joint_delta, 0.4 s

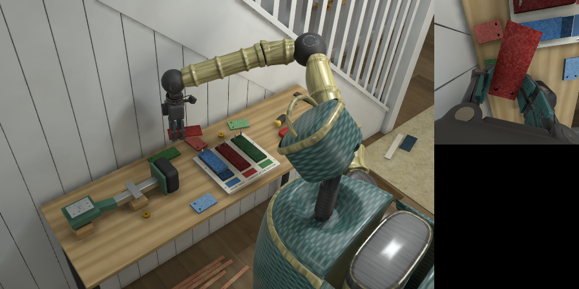R joints 122 35 57 98 -65 -75 -4, 770 -151 165, 1 0 -100, -83 56 0, 55. Torso joints 579. Camera -238 686 1289, 51 -53 -68, -72 -69 1

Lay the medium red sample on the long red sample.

R569591429598489516781490 T501
